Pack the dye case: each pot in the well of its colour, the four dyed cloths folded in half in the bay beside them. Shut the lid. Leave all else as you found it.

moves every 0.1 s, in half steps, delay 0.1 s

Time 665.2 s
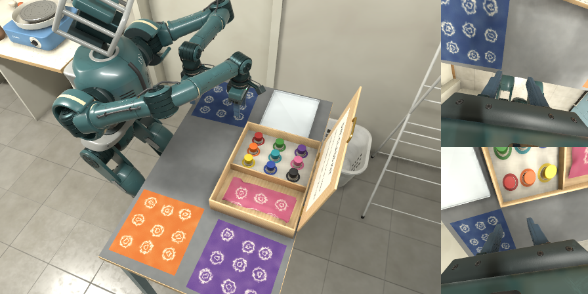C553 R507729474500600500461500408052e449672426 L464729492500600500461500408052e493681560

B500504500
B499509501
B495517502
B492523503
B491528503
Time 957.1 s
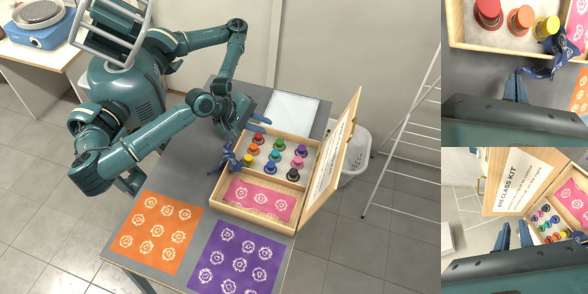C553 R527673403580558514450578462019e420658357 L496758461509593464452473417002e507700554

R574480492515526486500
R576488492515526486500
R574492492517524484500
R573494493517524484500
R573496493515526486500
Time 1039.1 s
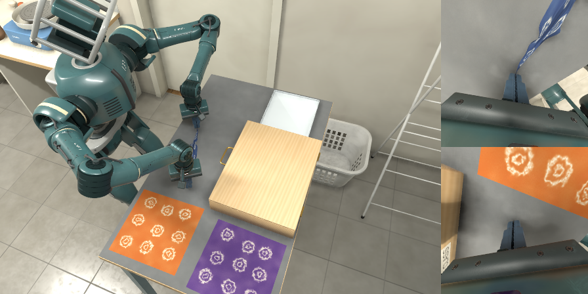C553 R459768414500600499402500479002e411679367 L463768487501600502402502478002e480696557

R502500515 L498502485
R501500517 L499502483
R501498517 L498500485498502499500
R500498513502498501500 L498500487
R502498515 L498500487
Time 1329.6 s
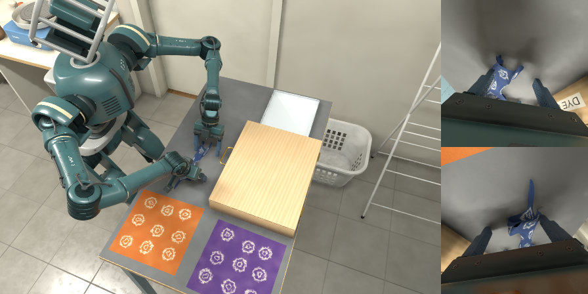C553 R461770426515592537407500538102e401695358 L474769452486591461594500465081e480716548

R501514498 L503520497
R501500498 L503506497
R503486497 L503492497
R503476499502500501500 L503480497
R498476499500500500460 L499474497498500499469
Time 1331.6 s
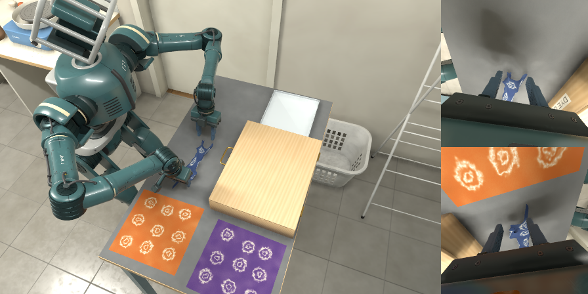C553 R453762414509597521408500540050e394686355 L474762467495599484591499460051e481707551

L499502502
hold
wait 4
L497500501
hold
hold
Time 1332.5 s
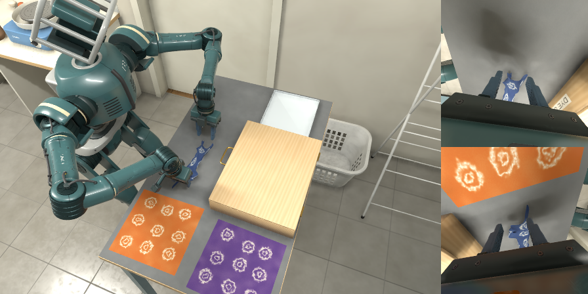C553 R453762414508598520408500540050e394686355 L473762467494599484591499460051e481707552

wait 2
R499502504 L501502498500500500483
R500502508503498499500 L501502496499498502500
R502504515 L500504492497498503500
R503506524503498499500 L502506488495498503500
R503508530503496497500 L502508486493498502500
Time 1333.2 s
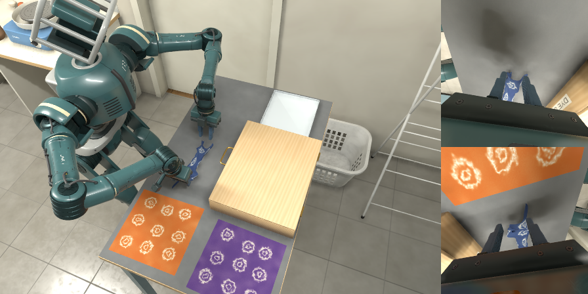C553 R453762415508597521408500539050e395686356 L473762467493598483592499460034e481707551

R503508532505496497500 L502510486492498504500
R501510530505496497500 L502512488492498504500
R502510528505496497500 L500514492493496502500
R500512519 L500512494496498501500
R500516513503500499500 L499510497497500501500
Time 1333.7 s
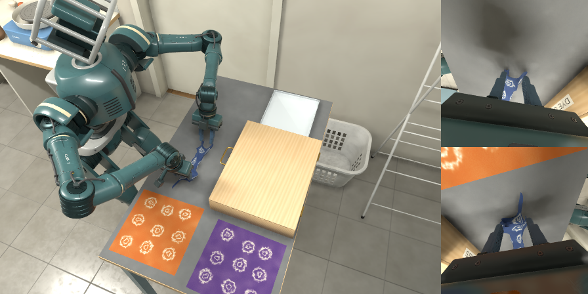C553 R453764423510596525407500536050e399688358 L474765463491597477593499463034e480710552

R501514504 L501508498
R500508500 L500506500
hold
hold
hold
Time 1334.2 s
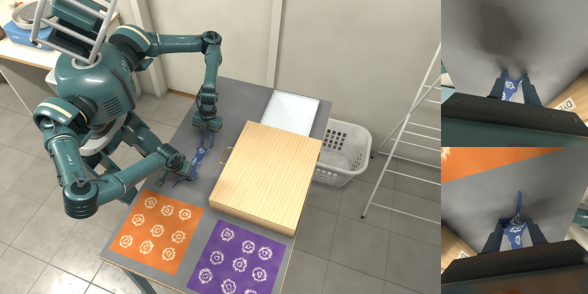C553 R453767425510596526407500536050e400689358 L474767463491597476593500463034e480711552

hold
hold
L502498501
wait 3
R500502500 L500504500
R500506500 L500506500
R500508500 L500508500
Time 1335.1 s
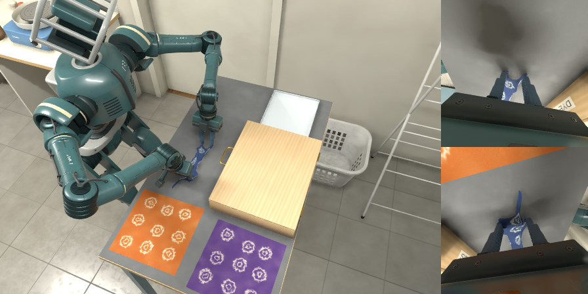C553 R453767425510596526407500536050e400690358 L474767463491597476593500463034e480711552

R500508500 L500508500
R499508502 L498508499
R499508502 L498506499e500498500
R500506500 L500506500e501496498
hold
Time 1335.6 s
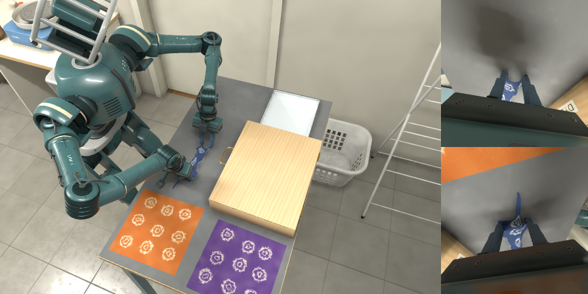C553 R453769425510596526407500536050e401691358 L474769463491597476593500463034e480712552

R500502500
hold
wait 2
R500502500 L499504502
R500508500 L499508502
R500514500 L500514500
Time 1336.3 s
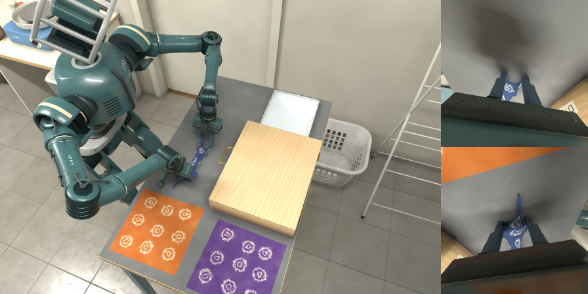C553 R453770425510596526407500536050e401691358 L474769463491597476593500463034e480712552

R500516500 L500518500
R500522500 L500524500
R500528500 L500530500
R500534500 L500536500
R500536500 L500540500
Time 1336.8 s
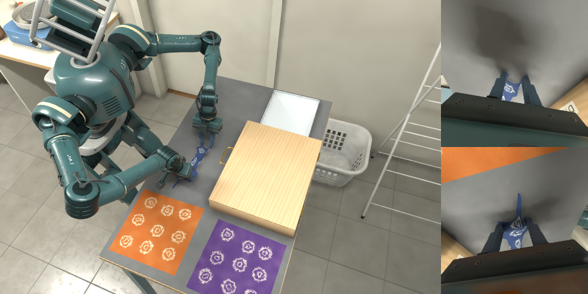C553 R453770425512596526407502536049e401691358 L474769463491596475593499463034e480712552

R500538500
L498542499
hold
R500540500
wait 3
L500544500
R501538498
L500542500
R499538496
R500540494499500504503 L502542501501498503503
R500540492499500504503 L502544501
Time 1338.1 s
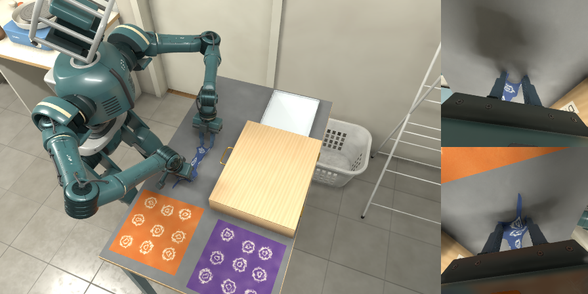C553 R453770425512596526407502536049e401692358 L474769463491596475593499463034e480712552

R499540489499502504504 L504544501503500503506
R500540485 L504544499
R498540485499500504505 L504544501504500501506
R498542480
R496542480496502505504 L503544503506500502506
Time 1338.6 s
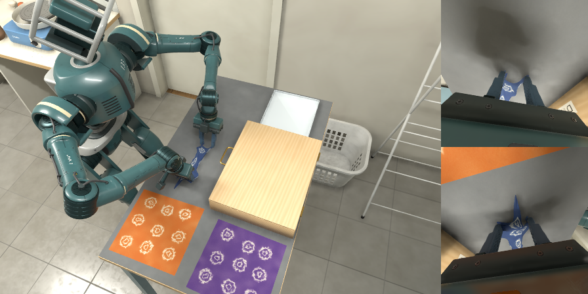C553 R454770425512596527407502536055e400692358 L475769463491596475593499463041e480712552

R495542475494502506500 L504546501
R495544475492500506505 L501546503506500502506
R494544473 L503546503506500502500
R494544473492500506505 L501546504506500502507
R494544473 L503546503506500500500
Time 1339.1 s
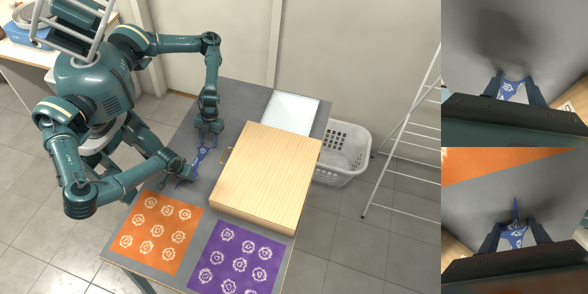C553 R454770424512596526407502537061e400692358 L475769462491597475593499463048e480712551

R492546472491502508504 L501546504508500500506
R492544470
R492546472492500506504 L498546506506500502506
R492546472492500506500 L498548506
R491544474492500506503 L498548506506502502505
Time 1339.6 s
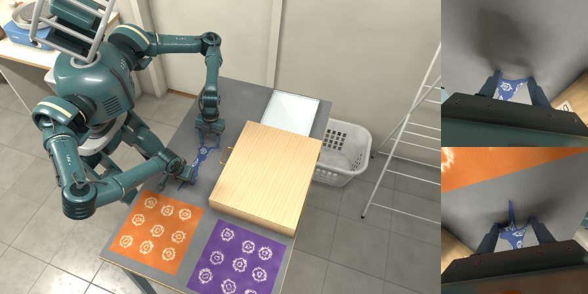C553 R454770422512596526407502537068e399692357 L477769462492597477593499463059e480712549

hold
R493546477
L496546507
hold
L496548507
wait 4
R492546479491500508500
R493546477486500510500 L496548507510500503500
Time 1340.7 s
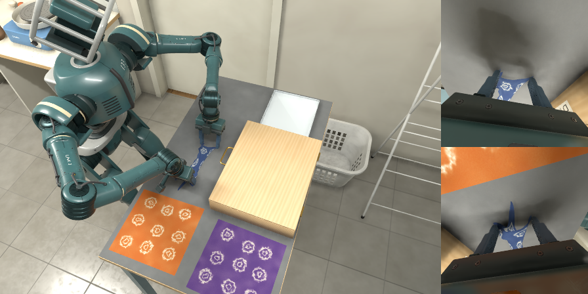C553 R454770422512596525407502537070e399692357 L477769462492597477593499463060e480712549

R491548476486502510500 L496550507
R491548474489502509500 L498550508508502502500
R490548472 L498550508507502504503
R489548469 L498550508507500504503
R489548469493502508503 L498550508507502504505
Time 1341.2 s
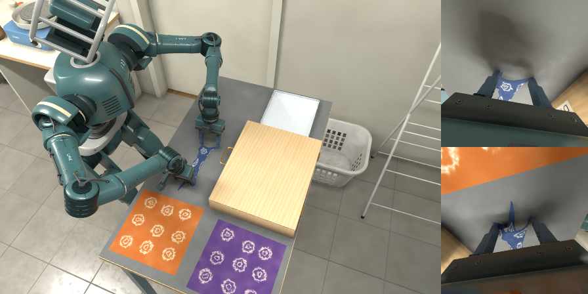C553 R454770421510597521407502537070e401691358 L477769462493597479593499463061e481712548

R487548469
R487548467493502508504 L500550508508500502508
R487548467491502508500 L499550510
R487550467491502510504 L497550510510502503507
R485548466491500510500
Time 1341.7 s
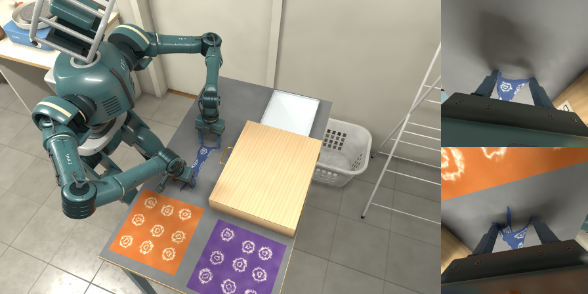C553 R454770419510597521407502537074e399691357 L477769462493598479593499463066e481711548

R485550466489500509503 L499550510510500503508
R485548466489502509500 L499550510510500501500
R485550468489502509503 L501550509510500501508
R485550466489502509500 L501550511510500503500
R483548466489502509504 L498550512510500501508
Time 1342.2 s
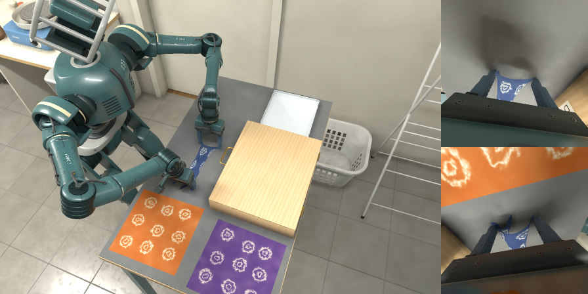C553 R453770417509598518407502537079e399690357 L477769462494598482593499463076e481711547

R483548466489500509500
R485550468491500510503 L501550511510500503508
R485550468491502510500 L500550513510500501500
R485550468491502510503 L501550511510500501508
R485550468 L501550511510500503500
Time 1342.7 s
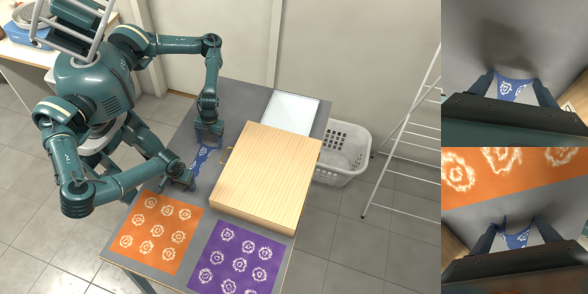C553 R453771415508598516407501537084e399690357 L476770462495599484593499462082e481711545

R484550470491502508503 L498552512508500502507
R484548470
R486550472 L501550511
hold
hold
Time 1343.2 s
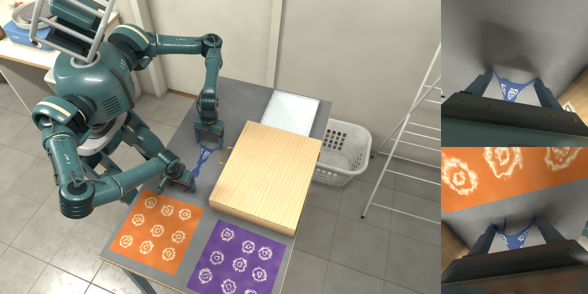C553 R453771414508599515407502537087e398690357 L477770462496599485593499462088e481711545

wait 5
R485548474491502510500
L501550511510500503500
R487550475493502510500
hold
R486550472495502509503 L502550513507500504503
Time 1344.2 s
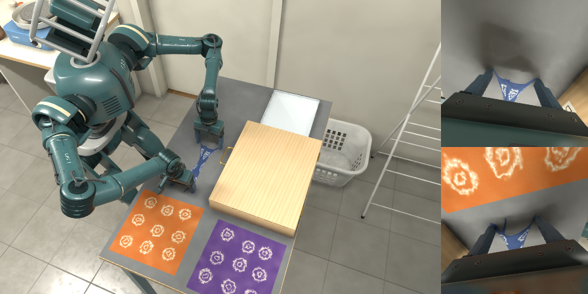C553 R453771414507599514407501537087e399690357 L477770462496599487593499462088e482711544

R486550471495502509503 L502550513507500504503
R486550471495502511504 L502552513507500504505
R486548471 L503550516
R486550471493504510505 L503552516507500504507
R486550471 L505552516510498503500
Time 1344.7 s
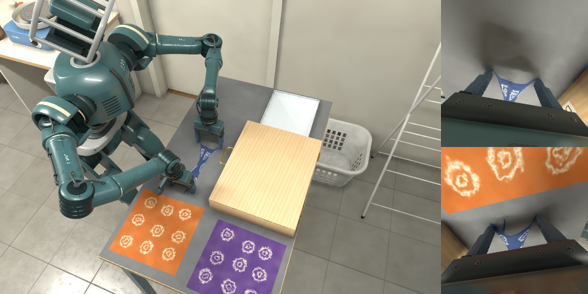C553 R452771413507599514407501536091e398690357 L477770462496599486593499462090e482711545

R486550471492502512506 L505552518512498502508
R484548470490502512500
R486550471490504512506 L502552520512500502507
R486548471
R486550471493504510507 L504552520512500502508
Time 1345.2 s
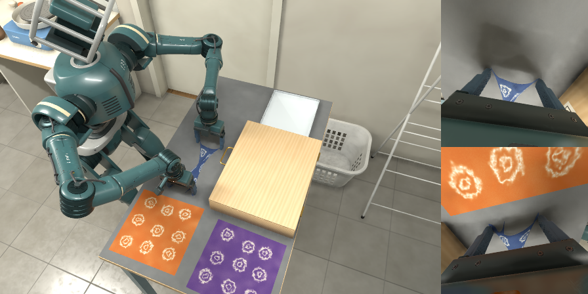C553 R452771412506599511407501537097e399689357 L477770462497599488593499463095e482710544

R486548471
R486548472491502510506 L506552521512498502508
R486550472
R487548473493502510506 L506550521512500502508
R486548472493502510500 L506552523
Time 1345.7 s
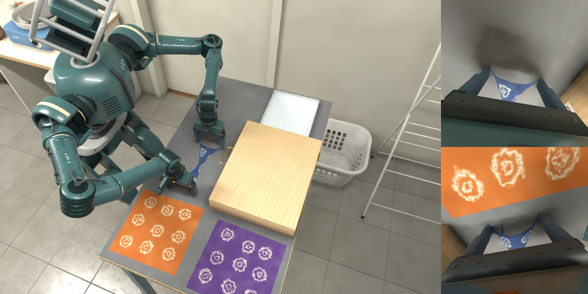C553 R452771411505599509407501537104e399689357 L477770463497599490593499463103e482710543

R487550473493502510505 L504552520510498501506
hold
R487548475 L504552520
L504552520510500503500
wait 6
L503552516
L500552513
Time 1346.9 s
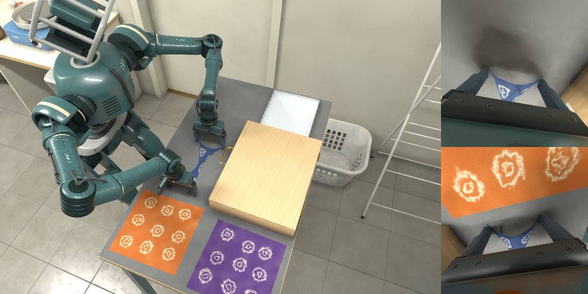C553 R452771411504600508407501537105e400689358 L477770463498600491593499462105e482710543

L498552506
L496552499
L495550496
L494550494
L494546492
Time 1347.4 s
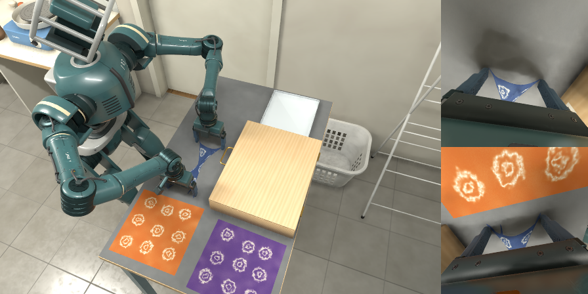C553 R452771411504600508407501537105e400689358 L477770463499600494593499463105e482710541

L494540494
L495530494
L495518494
L497504495
L499490496
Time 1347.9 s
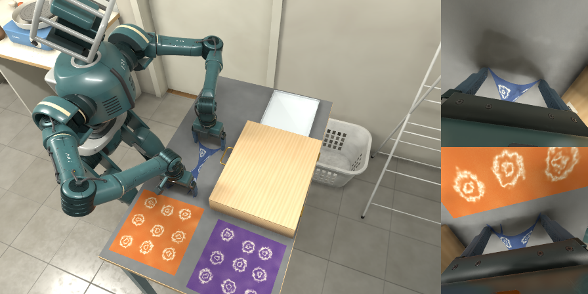C553 R452771411504600508407501537106e400689358 L477770462499600494593499463109e482710540

L501480496
L501478496
L501488496
hold
hold
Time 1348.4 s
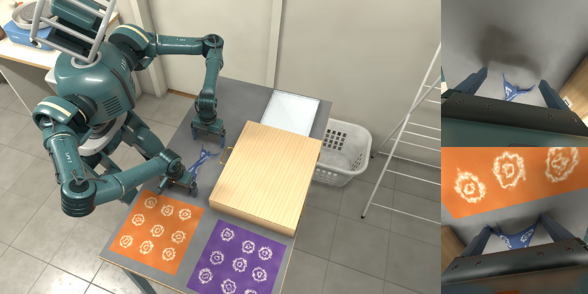C553 R452771410504600507407501537107e399689358 L476765462497600494593501463110e483708540

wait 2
L504504495
L504506493
L505508491
hold
L502506494
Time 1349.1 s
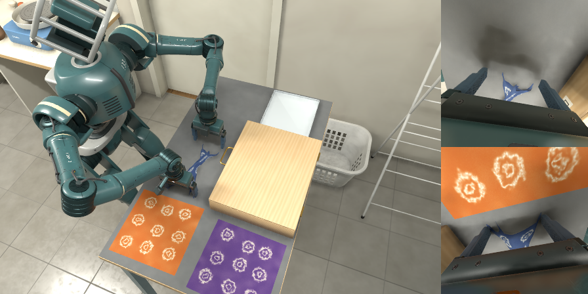C553 R452771410504600507407501537107e399689358 L476766462496600495593501463110e483708540

hold
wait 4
L504502495500498500460
L507502492500498500460
L508502488497496501460
L509502484495494503460
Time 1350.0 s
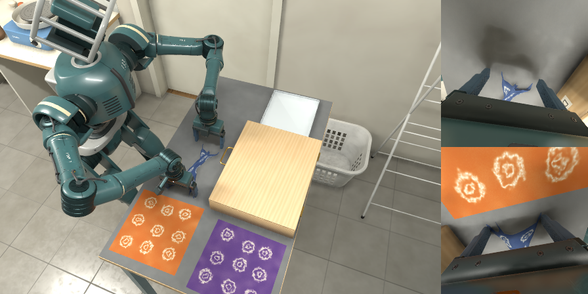C553 R452771410504600507407501537107e399689358 L477766461497600494593501464095e483708539

L510504482493490502460
L513502479491490501460
L513500477491490501460
L513502477491488501466
L512504476491488501500
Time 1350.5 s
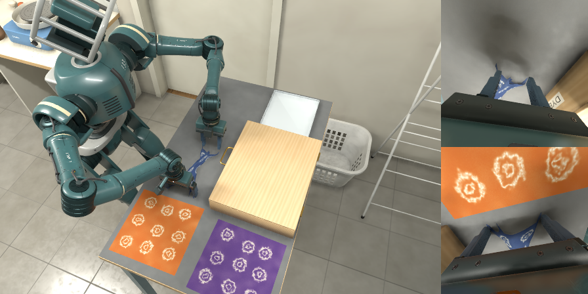C553 R452771410504600507407501537107e399689358 L479765457496599485596500472050e483709540

L512504476491490503500
L509504478493492502500
L505508483496494501500
L502510486
L502510488
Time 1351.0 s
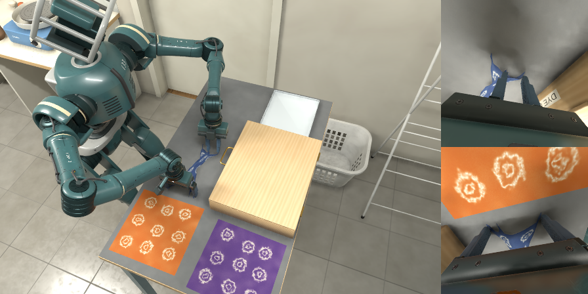C553 R452771410504600507407501537107e399689358 L481766452496598478598499480029e482711539

L500510492
L502508494
hold
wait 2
L501506496
L501510496
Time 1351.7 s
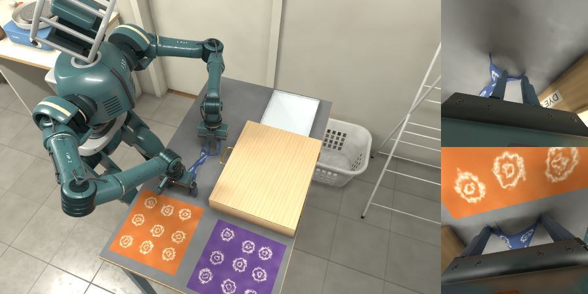C553 R452771410504600507407501537107e399689358 L481767451497598478598499480029e482712538

L501512496
L502512494
L504512495
hold
L503506497
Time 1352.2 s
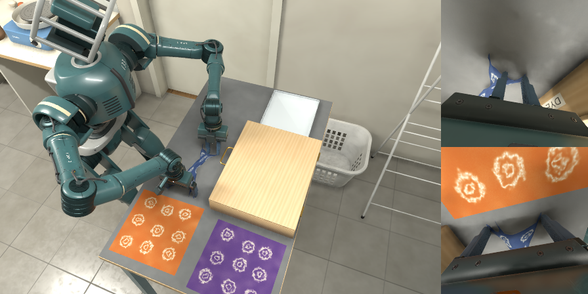C553 R452771410504600507407501537107e399689358 L481769451496598478598499480029e482713538

R488546479
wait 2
L501506496
L501512496
L501518496
L501524496
L501530496
L501536496
